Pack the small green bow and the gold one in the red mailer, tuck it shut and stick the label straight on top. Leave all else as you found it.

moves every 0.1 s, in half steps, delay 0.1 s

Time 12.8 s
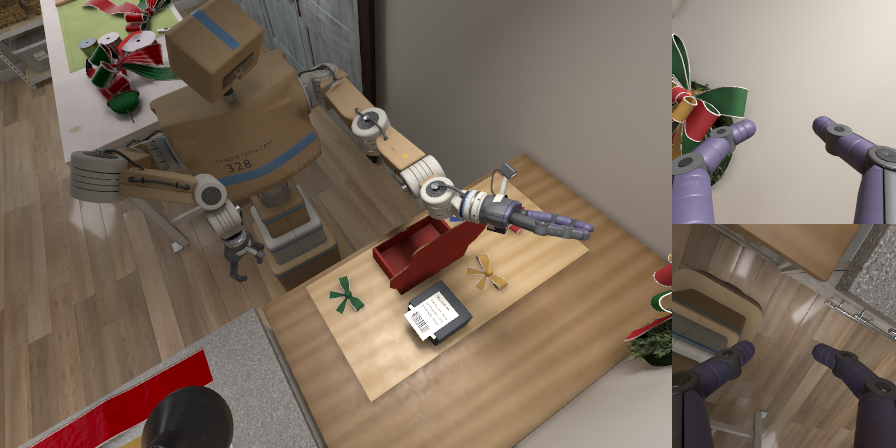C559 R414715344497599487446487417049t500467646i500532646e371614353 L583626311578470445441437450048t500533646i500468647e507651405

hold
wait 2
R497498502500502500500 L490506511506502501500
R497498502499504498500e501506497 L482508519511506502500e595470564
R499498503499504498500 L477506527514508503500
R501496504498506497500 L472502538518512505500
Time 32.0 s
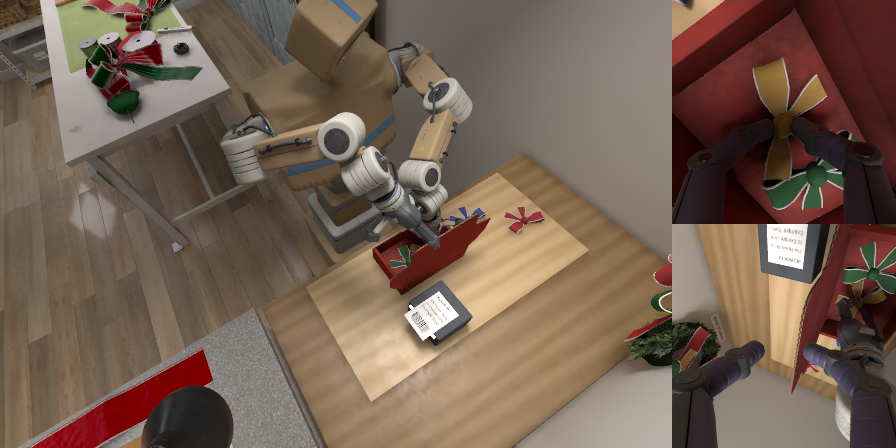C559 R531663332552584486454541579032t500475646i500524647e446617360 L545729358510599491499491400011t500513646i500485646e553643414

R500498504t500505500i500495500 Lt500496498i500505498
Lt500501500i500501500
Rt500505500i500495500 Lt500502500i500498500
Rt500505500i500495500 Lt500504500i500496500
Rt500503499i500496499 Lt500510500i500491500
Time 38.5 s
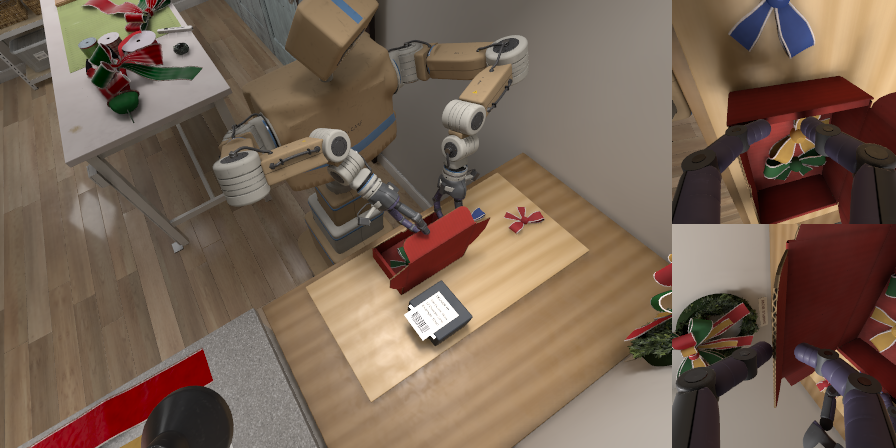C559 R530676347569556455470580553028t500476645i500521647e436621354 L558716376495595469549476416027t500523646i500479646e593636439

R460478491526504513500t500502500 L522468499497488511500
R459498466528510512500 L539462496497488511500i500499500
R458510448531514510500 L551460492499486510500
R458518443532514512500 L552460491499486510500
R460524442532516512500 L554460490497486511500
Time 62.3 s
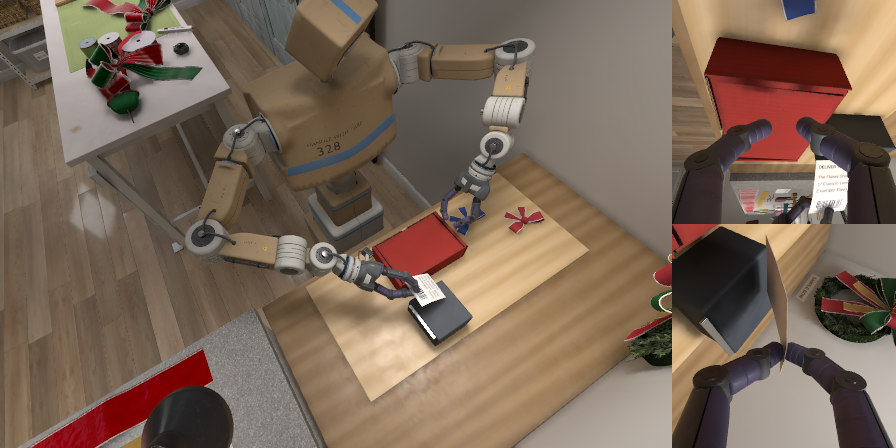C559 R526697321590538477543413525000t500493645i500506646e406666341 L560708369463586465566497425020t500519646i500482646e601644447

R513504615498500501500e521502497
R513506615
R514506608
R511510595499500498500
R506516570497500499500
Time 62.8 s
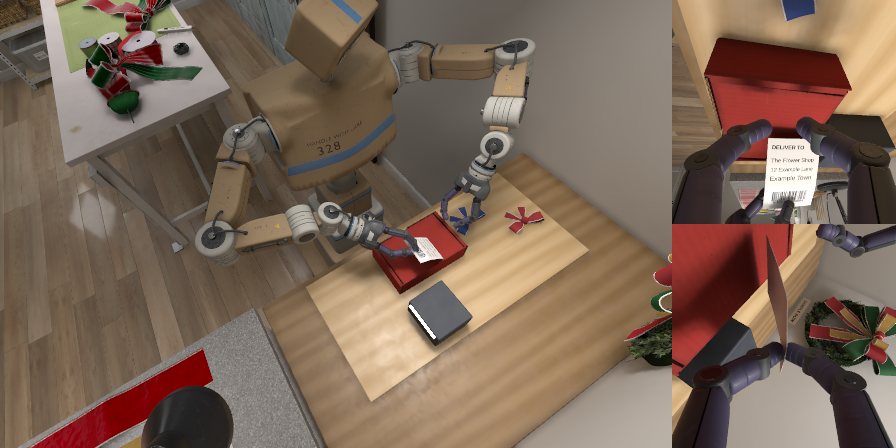C559 R529700350590537476543413526000t500493645i500506646e414669340 L560708369463586465566497425020t500519646i500482646e601644447

R502522543 L496498500
R498528520494500506500 L478502490
R494532506493500511500 L458508480
R492532498490500519500 L446514474
R491532496486500524500e535464496 L443516473
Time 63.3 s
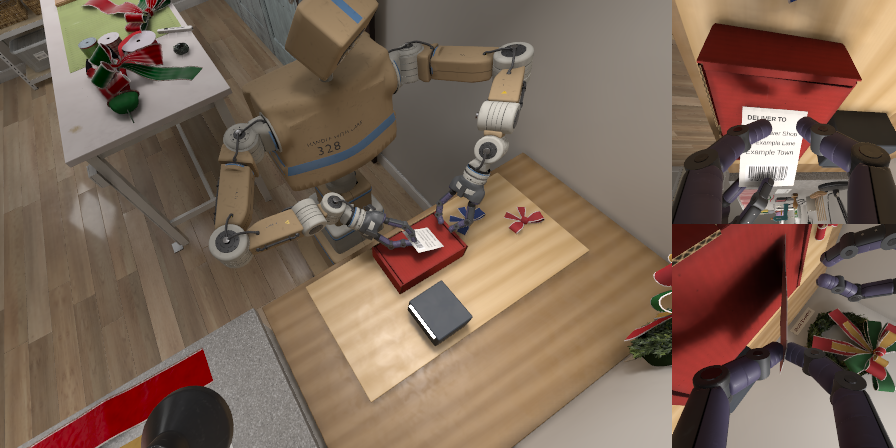C559 R529708353587543474549418530000t500493645i500506646e418672341 L553710366463586465566497425020t500519646i500482646e598645442

R491526496486500524500t500504499i500492497e538462499 L449516476500500500500
R494520497490500519500t500505498i500491496 L459518482
R496512500494500513500t500504499i500492497 L470522487
Rt500503499i500493497 L478520490
L485520495
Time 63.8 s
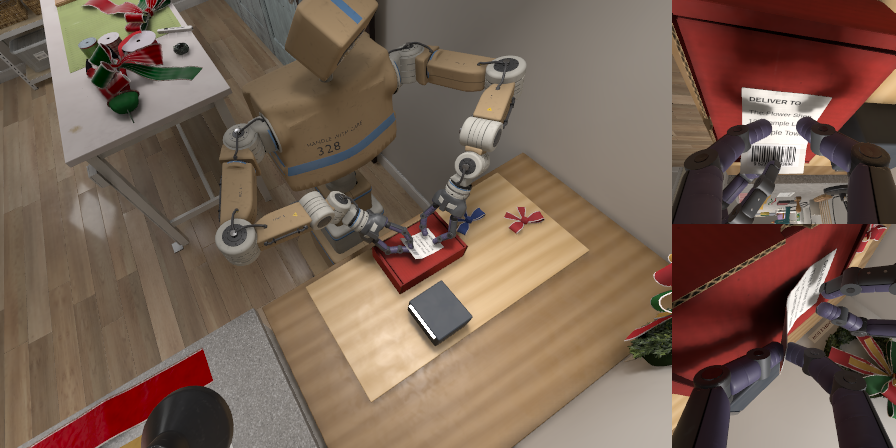C559 R527713352580552470560428536000t500493645i500506647e424666340 L544716360463586465566498425020t500519646i500482646e593648434

L490518499
hold
L498508504
hold
hold
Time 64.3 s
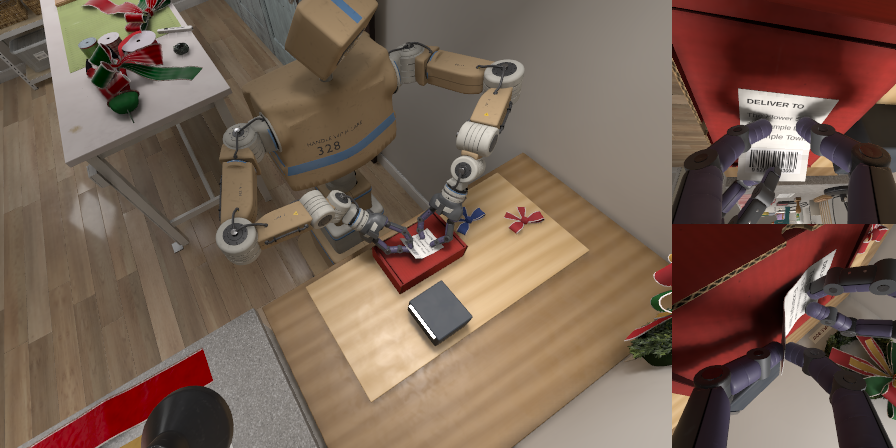C559 R527713353580552470560429536000t500493645i500506647e424666340 L543717360464586464566497425020t500518646i500482646e592649434

Li500500501
hold
R499498498
hold
Ri500492496
Rt500505498i500490495 Li500499501
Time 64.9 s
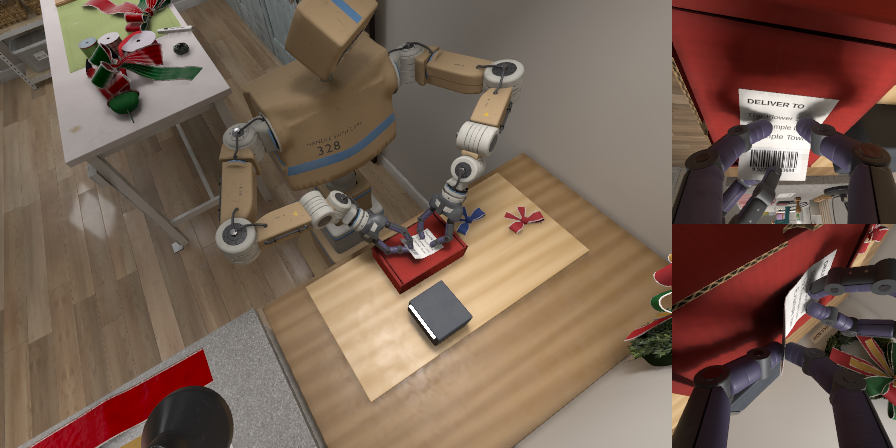C559 R527713352580552471560429536000t500493645i500506647e424666340 L543717360463586464566497425019t500518646i500483646e592649434

Ri500489495
Ri500491496
R497496499t500502500i500497499
R494496497t500499500i500501500 Lt500501501
R491496496t500496500i500503500
R491498496t500494500i500505500 Li500498501
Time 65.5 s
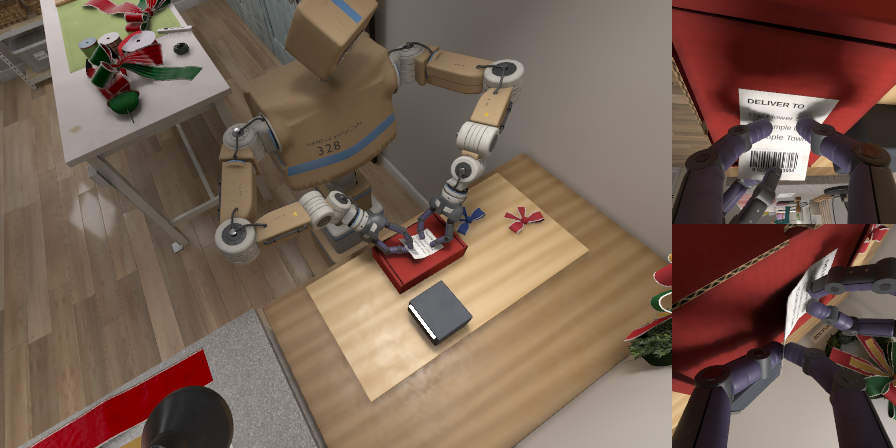C559 R526713352580552471560428536000t500492646i500507647e423666340 L543717360463586464566497425019t500519646i500483647e592649434

R491496496t500492500i500508500
R491496496t500492500i500506500
R491496496t500494500
R491496496500502500500t500496500
R491496496t500497500
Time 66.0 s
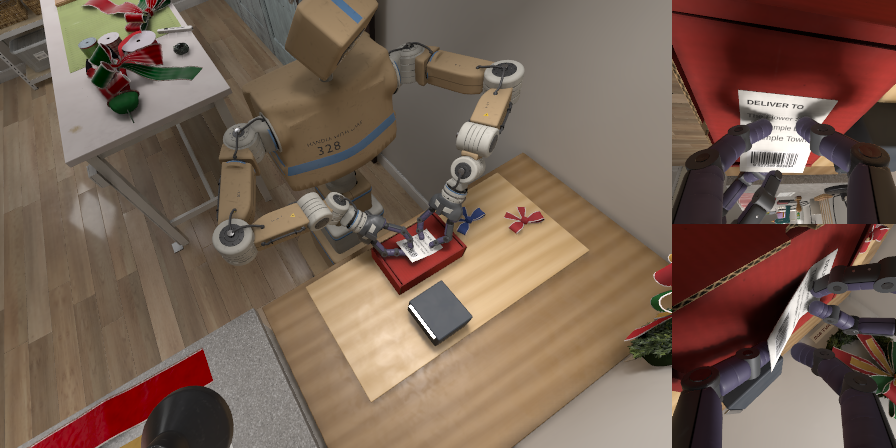C559 R526713352580552471560428536014t500483646i500514647e422667340 L542717360463586464566497425019t500518646i500482647e592649434

R491494496
R491496496
Rt500499500 Lt500502501
R492496498
R492496498t500499500 Li500498500
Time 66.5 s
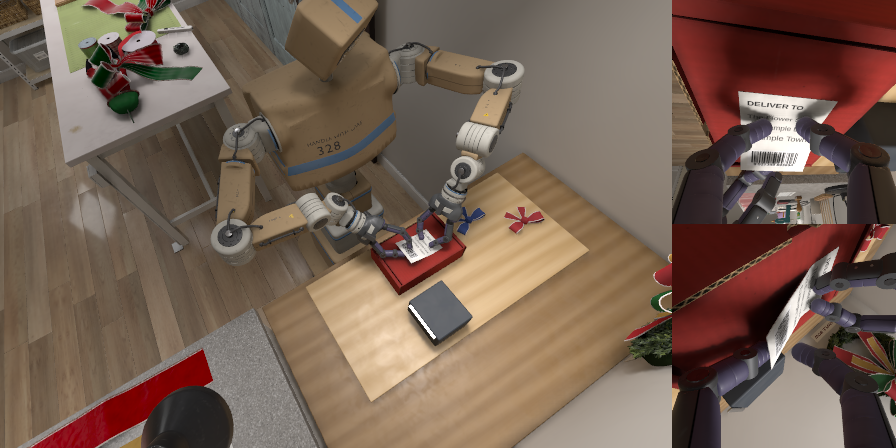C559 R525713351580552471560428536016t500482646i500514647e421667340 L542717360463586464566497425019t500518646i500482647e592649434

R492496498t500501500
R492496498
hold
Lt500503501
hold
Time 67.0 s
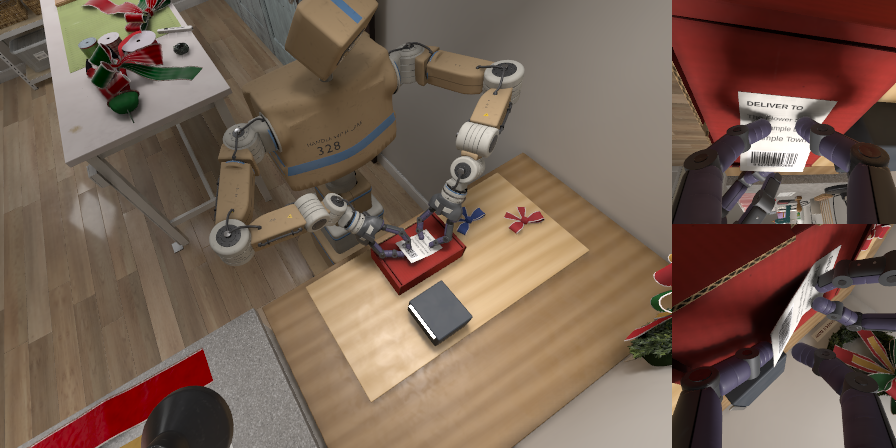C559 R524713351580552471560428536014t500484646i500514647e420667340 L542717360463586464566497425020t500518646i500482646e592649434

hold
Rt500501500 L499498503500500500500
hold
hold
Rt500501500 L499498503t500502500i500501500
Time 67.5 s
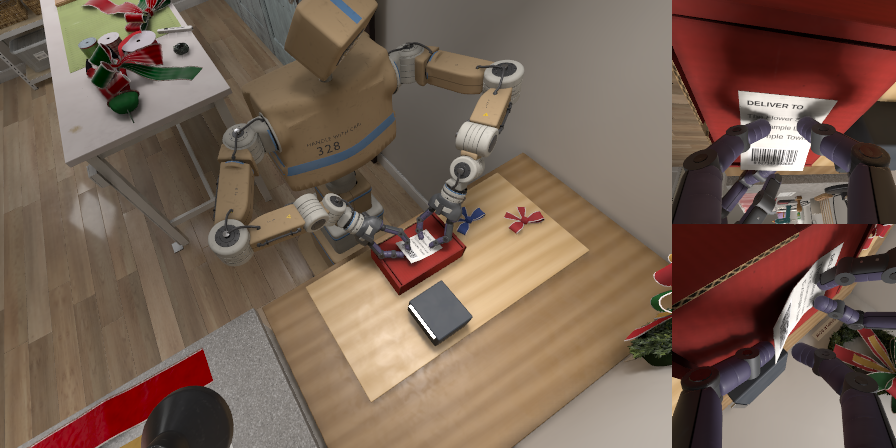C559 R524713350580552470560428536013t500484646i500514647e420666340 L542717359463586464566496425022t500519646i500481647e592649434

hold
hold
Lt500501500
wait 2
R496498500 Lt500507500i500493500
R490496499 Lt500510500i500491500
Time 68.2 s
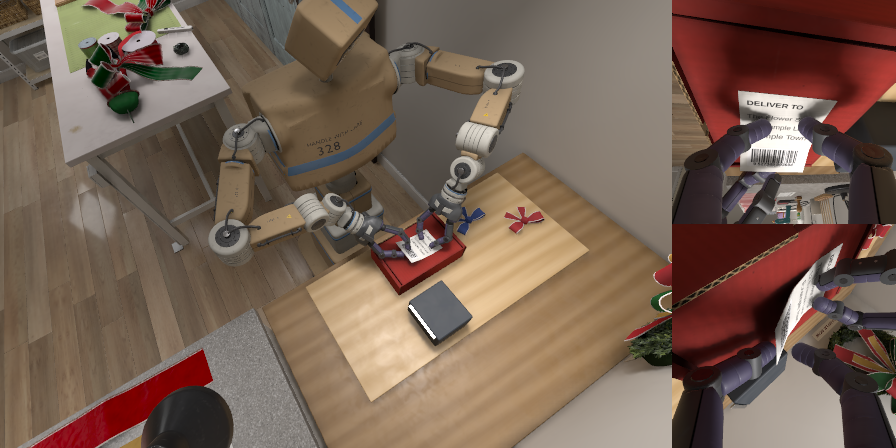C559 R524713350580552470560428536013t500485646i500514647e420666340 L542717359463586464566497425022t500521646i500482647e592649434

R476494491 Lt500511500
R465490483 L499494503
R464486482 L499484503502498499500t500500499
R468482484 L498474504502496499500t500497500
R471480486 L490476499500488500500t500496500
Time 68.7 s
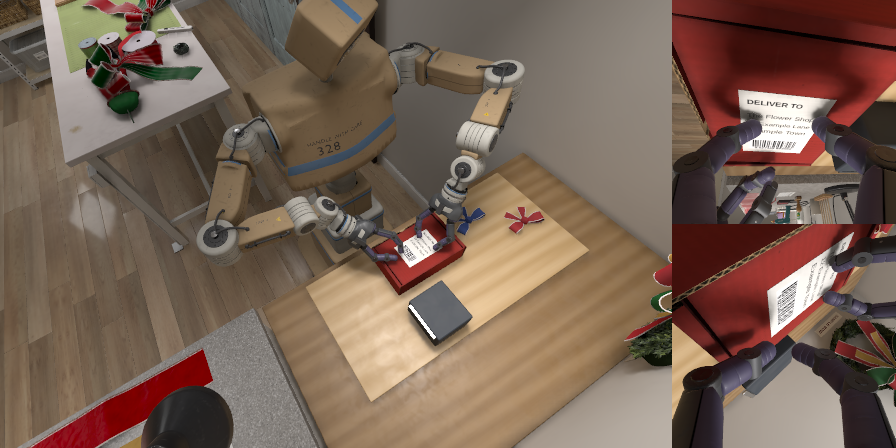C559 R516711346580552470560428536013t500485646i500514647e410665340 L542715360464586464567497426040t500530646i500473647e592647434

R475478489 L481484495498480504500
R478476490 L472492491496472505500
R478476490 L468496488496468505500
R478476490 L465496488495466503500
R479480491 L465498488495466503500
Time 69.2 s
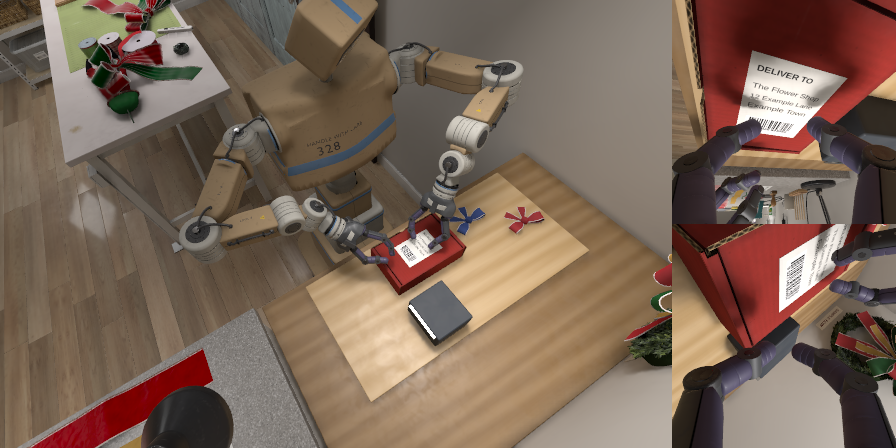C559 R511706343580552470560428536013t500485646i500514647e402662342 L537713357470584455581498441038t500528646i500473647e589648431

R486486496 L468500488495468503500
L473502490495474503500
R501496502 L484512496497484502500
L493520500498492501500
L499524503
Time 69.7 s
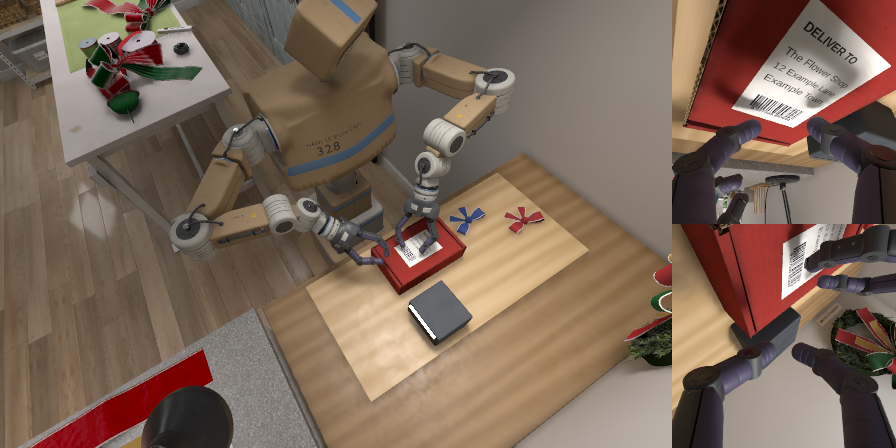C559 R508704342580552470560428536013t500485646i500514647e400661342 L530715354479582447592498460038t500528646i500473647e585650427

L499520503
hold
hold
L502508503
hold
Li500499501
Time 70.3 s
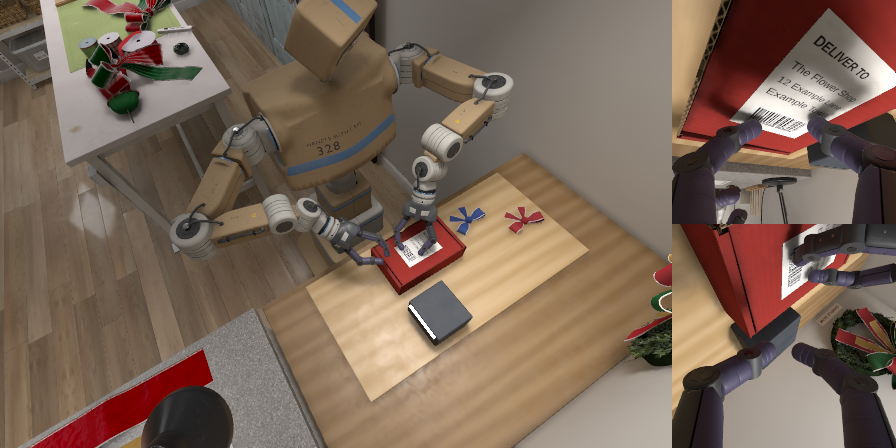C559 R508704342580552470560428536013t500485646i500514647e400661342 L530717353480582446592497461038t500528646i500473646e585652426

L502506503503500501500
hold
hold
R502496503
hold
hold
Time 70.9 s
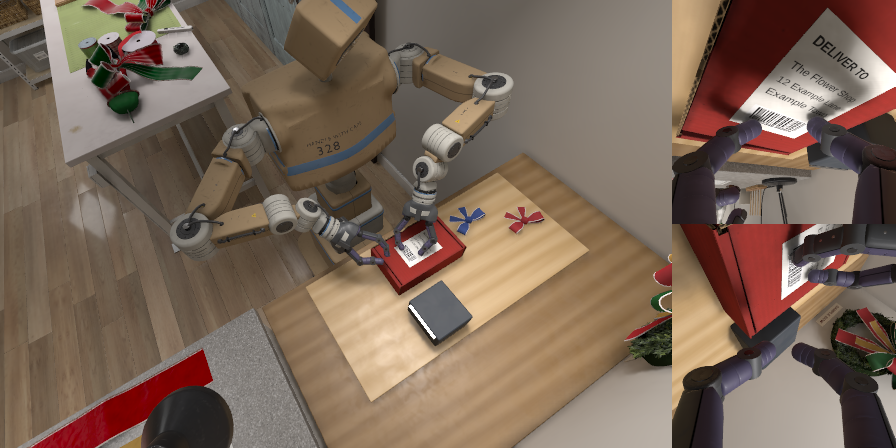C559 R509704342580552470560428536013t500485646i500514647e400661342 L530717353479582446592498461038t500528646i500473646e585652426

Li500499501
R499494503t500488500i500512500 L500500504
R499490503t500481500i500519500 L500490504t500499501
R501484502t500484500 L503470505
R502480503 L507446508
R502476503 L521438520t500501500
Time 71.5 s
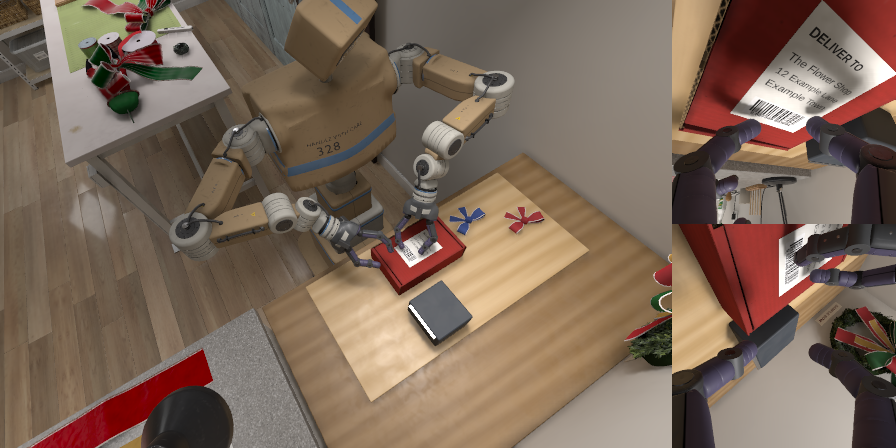C559 R509702342580552470560428536048t500467646i500532647e401659342 L531712354479582447592498461038t500527647i500472647e585648427

R501474502 L544442540i500500499e535464540
R503476501 L563448554e553468560
R503476501 L575450563
R501480502 L574454561
R501484502 L563462554
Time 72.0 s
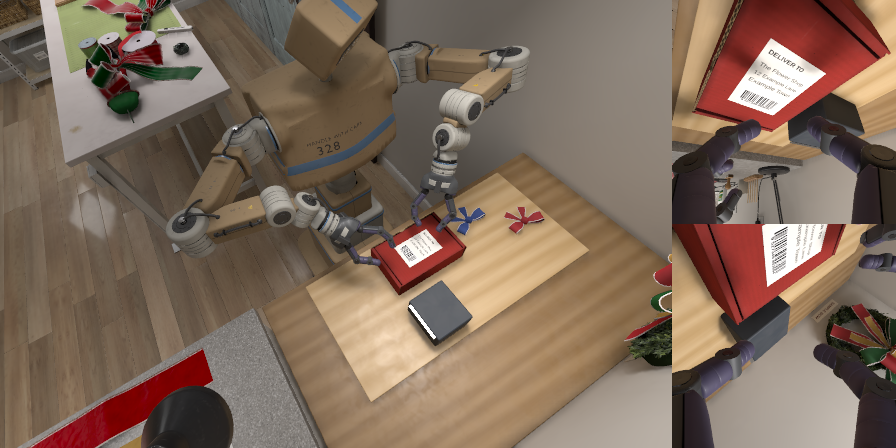C559 R509696341580552470560428536050t500467646i500533647e401655342 L546699366479582447592498461039t500528647i500473646e597641442

R501488502 L542474536
L519486517
L503496505
hold
hold
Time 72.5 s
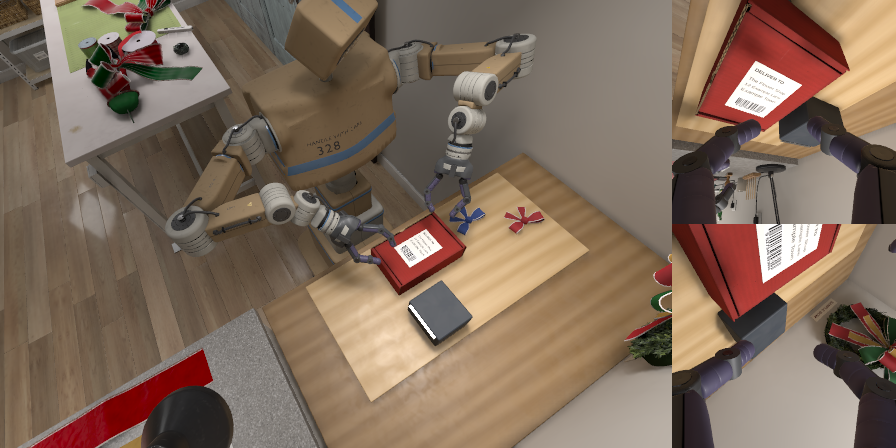C559 R509695341580552470560428536050t500467646i500533647e401654342 L551696370479582447592498461039t500528647i500473646e601640448

hold
hold
R498498504
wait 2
R499496503
hold
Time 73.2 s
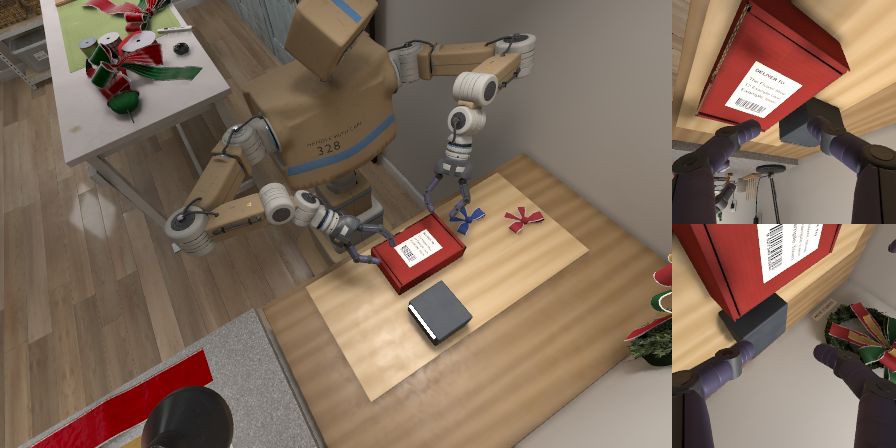C559 R509695341580552470560428536050t500467646i500533647e401654342 L551696370479582447592498461039t500528647i500473646e601640448

hold
hold
hold
hold
hold
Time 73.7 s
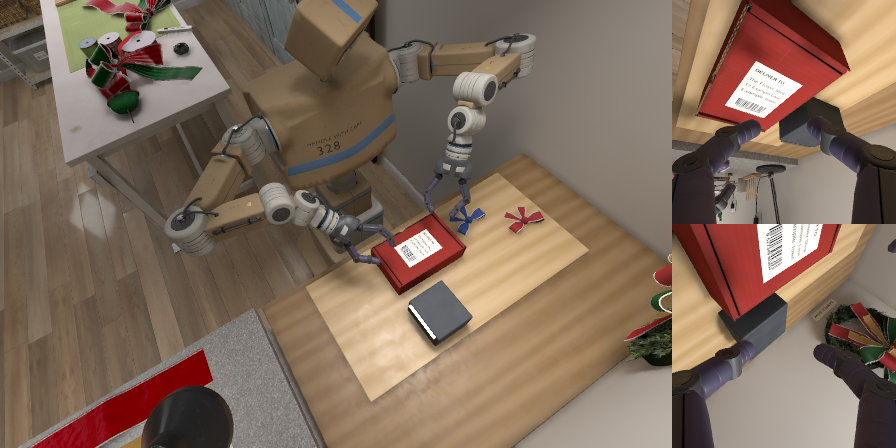C559 R509695341580552470560428536050t500467646i500533647e401654342 L551696370479582447592498461039t500528647i500473646e601640448

done
